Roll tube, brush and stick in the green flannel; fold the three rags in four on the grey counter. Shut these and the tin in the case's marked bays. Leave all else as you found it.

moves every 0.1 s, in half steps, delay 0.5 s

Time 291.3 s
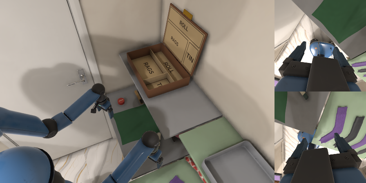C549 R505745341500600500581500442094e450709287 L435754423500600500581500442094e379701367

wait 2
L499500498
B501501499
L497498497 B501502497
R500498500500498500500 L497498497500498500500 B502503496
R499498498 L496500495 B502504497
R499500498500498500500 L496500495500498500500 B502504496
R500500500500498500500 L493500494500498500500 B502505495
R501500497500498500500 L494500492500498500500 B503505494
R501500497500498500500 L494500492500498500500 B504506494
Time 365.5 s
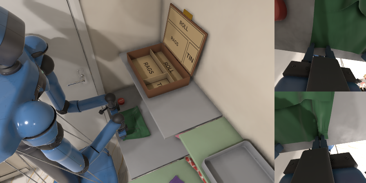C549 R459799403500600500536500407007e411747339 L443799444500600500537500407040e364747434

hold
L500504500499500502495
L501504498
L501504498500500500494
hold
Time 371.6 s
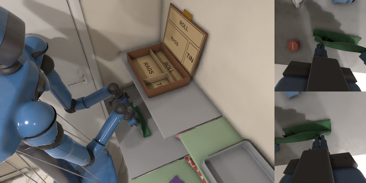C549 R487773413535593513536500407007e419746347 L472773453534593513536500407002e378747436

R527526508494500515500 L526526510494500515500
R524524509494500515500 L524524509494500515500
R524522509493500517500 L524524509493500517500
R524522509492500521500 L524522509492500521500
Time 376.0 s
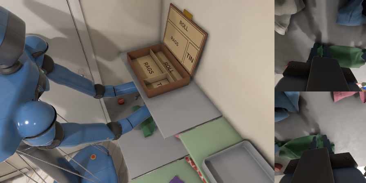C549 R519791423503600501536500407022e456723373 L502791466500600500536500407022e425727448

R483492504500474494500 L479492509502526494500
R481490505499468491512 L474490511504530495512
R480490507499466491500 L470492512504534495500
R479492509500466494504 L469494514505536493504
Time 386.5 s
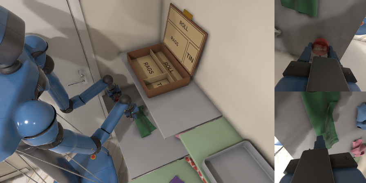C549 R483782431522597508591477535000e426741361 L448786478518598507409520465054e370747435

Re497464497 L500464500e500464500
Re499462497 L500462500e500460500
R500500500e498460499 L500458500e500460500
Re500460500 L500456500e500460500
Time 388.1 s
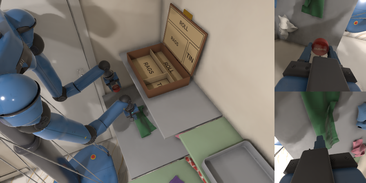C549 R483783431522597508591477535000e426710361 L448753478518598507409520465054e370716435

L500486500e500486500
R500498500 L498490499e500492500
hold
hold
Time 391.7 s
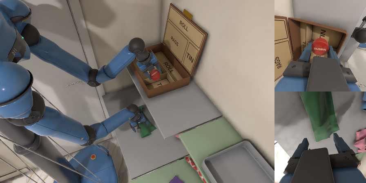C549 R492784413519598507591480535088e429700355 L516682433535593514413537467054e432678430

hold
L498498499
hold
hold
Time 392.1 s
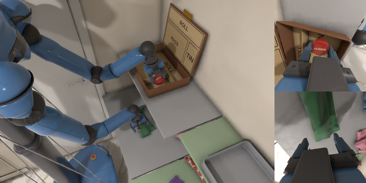C549 R493785412518598507592481536091e429700355 L520690432524597510410526465054e437674430

L500508500499500504500
L499518502497500507500
L499526502496500511500
L499532502495500513500
L499534502496500511500
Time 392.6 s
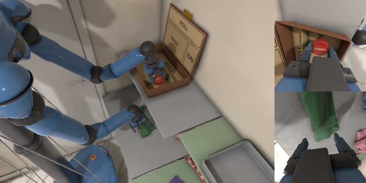C549 R493785412518598507591481536091e429699355 L520689432524597509410526465054e437674430

L499528502496500509500
L499520502496500509500
L499512502
L498506499499500502500
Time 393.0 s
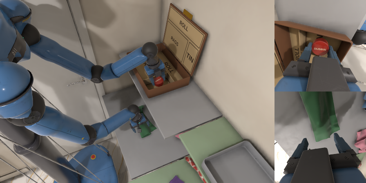C549 R493785412518598507591481536091e429699355 L520693432519598507409520465054e438673431

L498502499
hold
hold
L500502500499500502500
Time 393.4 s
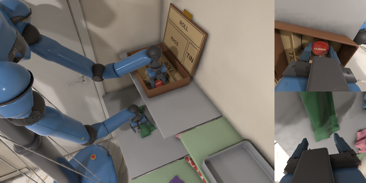C549 R493785412518598507591481536091e429699355 L520700432511599504407512464054e439671432

L500506500
L498508499499500502500
L498510499499500502500
L498510499499500502500
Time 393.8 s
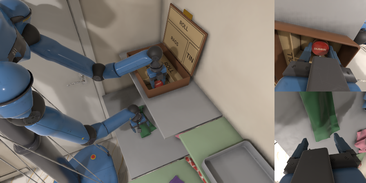C549 R493785412518598507591481536091e429699355 L520701432510599504407511464054e439671432

L499510502499500502500
L499510502499500502500
L500510500499500502500
L500500500500500500500
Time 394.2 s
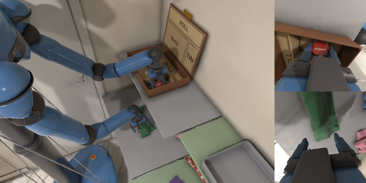C549 R493785412518598507591481536091e429699355 L520702432508600503407509464054e440671432

hold
hold
hold
hold
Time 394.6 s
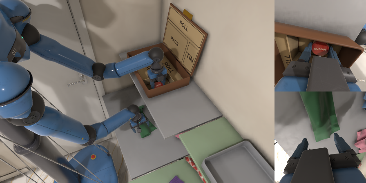C549 R493785412518598507591481536091e429699355 L520703432507600503407507464054e440670433

hold
L500500500500500500514
hold
hold
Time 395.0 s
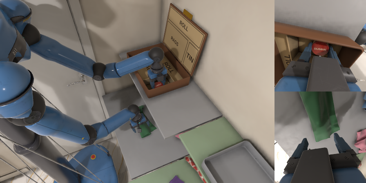C549 R493785412518598507591481536091e429699355 L520704433507600503407507464054e440670433

hold
hold
hold
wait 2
L500478500503500493500
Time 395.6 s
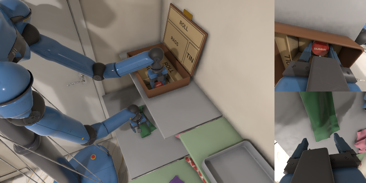C549 R493785412518598507591481536091e429699355 L520704433507600503407507464054e440670433

L500456500506500485500
L498440499509500478500
L494430500510500474500
L487428501511500472500
L479432505511500472500
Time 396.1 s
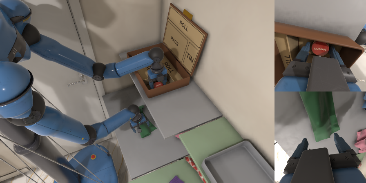C549 R493785412518598507591481536091e429699355 L520703433508600503407508464068e440670433

L470442510513500473500
L462450515513500473500
L455466517511500472500
L448482518510500474500
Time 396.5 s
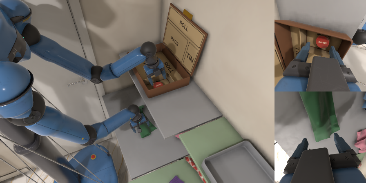C549 R493785412518598507591481536091e429699355 L519689433525596509410527465068e437674431

L433496523509500476500
L421502527509500476500
L411506530509500476500
L408508533509500476500
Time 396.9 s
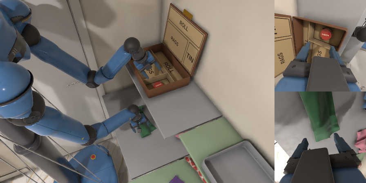C549 R493785412518598507591481536091e429699355 L512677435546587518419549469068e430681429

L415510531509500476500
L425514529508500479503
L435528524504500495500
L443548519498500510507
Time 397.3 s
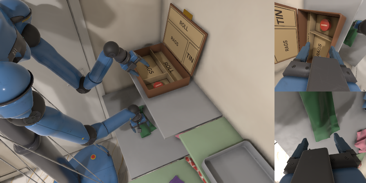C549 R493785412518598507591481536091e429699355 L496676440562575523430566473068e413693431

L450570517493498517500
L455588517492498521503
L461596513492500521500
L467600508493500519503
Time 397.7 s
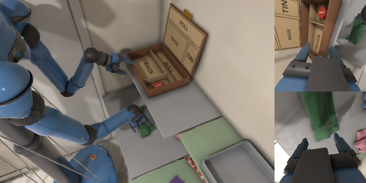C549 R493785412518598507591481536091e429699355 L478679447573563527441578477068e387703433

L479596505493500519500
L489592502493500519500
L496590499493500519500
L499592497493500519503
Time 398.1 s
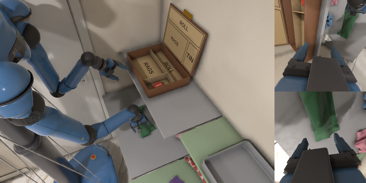C549 R493785412518598507591481536091e429699355 L467696451564573525432568474078e371705434

L501592496493500517500
L501592498493500517500
L501592498493500517500
L501592496493500517504
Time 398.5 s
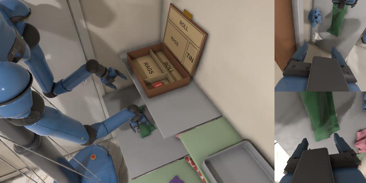C549 R493785412518598507591481536091e429699355 L463717452553583520423556470081e361704434

L503590497493500517500
L505588498493500517500
L511586500494500515500
L516582502496500511500
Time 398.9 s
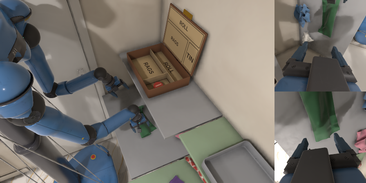C549 R493785412518598507591481536091e429699355 L464738451541590516416544468084e362704434

L526580506496500509500
L534578507496500509500
L536570507497500507500
L534560507497500507500
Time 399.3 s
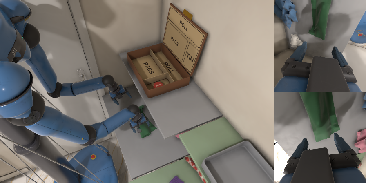C549 R493785412518598507591481536091e429699355 L465758451529595511411531466088e367705434

L526544506498500506500
L518528505
L507514503
hold
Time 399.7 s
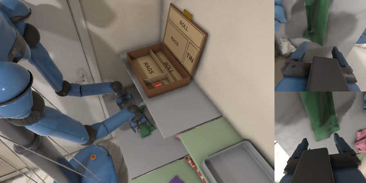C549 R493785412518598507591481536091e429699355 L471776452522597508409523465088e378704436

L498498499500500500500
hold
R502500501499500502497 L503500499499500502500
R505502504498500506500 L504502500497500507500
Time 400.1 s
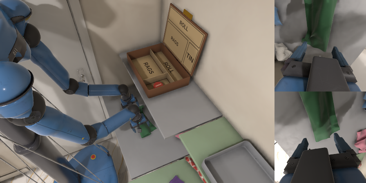C549 R493785412518598507591481536091e429699355 L476785453519598507409520465088e390702437

R509502505496500511500 L507502498495500513497
R510504506494500515500 L509502499494500515500
R510502508494500515500 L509502499494500515500
R505500504496500509500 L504500500496500509500
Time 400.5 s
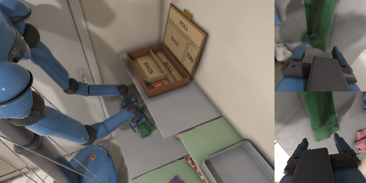C549 R493785412518598507591481536091e429699355 L476785453518598507409520465088e390702438

hold
hold
R498498499 L498498499
hold
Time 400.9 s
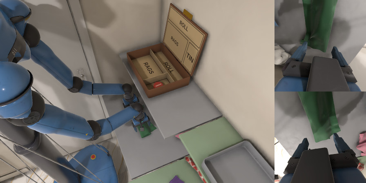C549 R495786414509600504593490536088e435697360 L478786453509600504407510464085e397700439

hold
hold
hold
R500500500 L500500500
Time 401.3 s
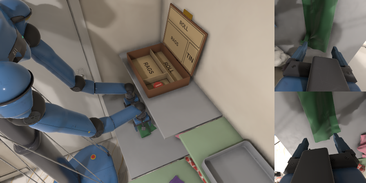C549 R495786414506600503593493536088e438695362 L478786453506600502407507464085e400699439

R498508499e502510501 L498510499e502510501
R498524499e500526500 L498524499e502524501
R500536500e500536500 L500534500e500536500
R502532501e500536500 L502532501e500536500
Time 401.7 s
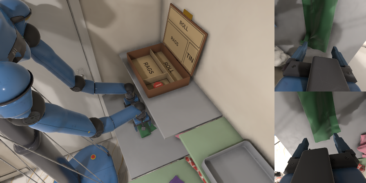C549 R495786414506600503593493536088e438695362 L478786453506600503407507464085e400699439

R502520501e500524500 L500520500e500524500
hold
hold
hold
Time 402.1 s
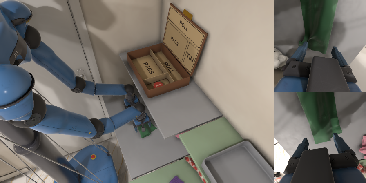C549 R495790414506600503593493536088e438697362 L478790453506600503407507464085e401701440

L500500500
hold
R500504500 L500504500499500502500
R500510500499500504500 L500510500499500504500
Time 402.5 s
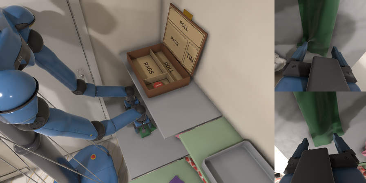C549 R495793414506600503593493536088e438702362 L478793453506600503407507464085e400706439

R500514500 L500514500498500506500
R502514501497500503500 L502516501
R502516501496500505500 L500518500499500504500
R500516500 L499516502498500506500
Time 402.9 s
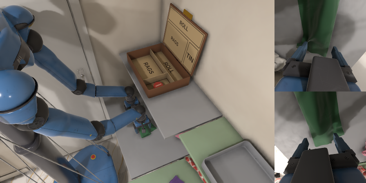C549 R495793414506600503593493536088e438702362 L478793453506600503407507464085e400706439

R501512498499500502500 L499512502
R500504500499500502500
hold
hold
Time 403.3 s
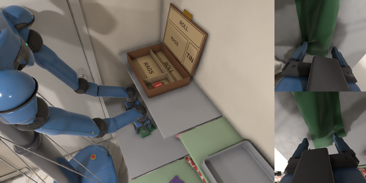C549 R495797414504600501593496536088e441700365 L478797453503600501407503464085e404705440

hold
R500500500500500500495 L500500500500500500495
hold
hold
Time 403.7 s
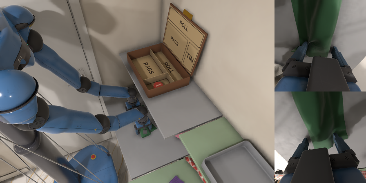C549 R495799414502600500593498536088e445697368 L478799453501600500407501464085e408703441

hold
R500498500500500500495 L500498500500500500495
R500498500500500500495
R500498500500500500495 L500500500500500500495
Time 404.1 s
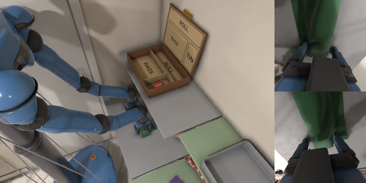C549 R495799414502600500593498536088e445697368 L478799453501600500407501464085e408703441

R500500500500500500495
R498500499500500500495 L498500499500500500495
R500500500500500500495
R498500499500500500495 L498500499499500502495
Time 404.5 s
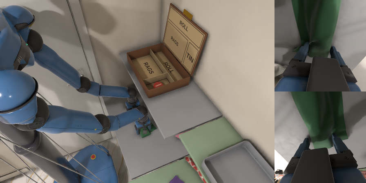C549 R495799414502600500593498536078e445697368 L478799453501600500407501464075e408703441

R500498500500500500495
R500500500500500500495 L500500500500500500495
R500500500500500500495
R500500500500500500495 L500500500500500500495
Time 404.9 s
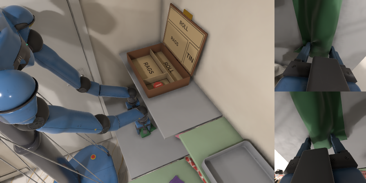C549 R495799414502600500593499536068e445697368 L478799453501600500407501464066e408703441

R500500500500500500495
R500498500500500500495 L500498500500500500495
R498498499500500500495
R498500499500500500495 L498500499500500500495
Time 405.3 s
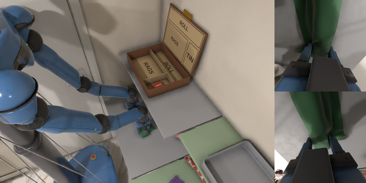C549 R495799414502600500593499536058e445697368 L478799453500600500407501464056e408703441

R500500500500500500495
R500500500500500500495 L500500500500500500495
R500500500500500500495
R500500500500500500495 L500500500500500500495
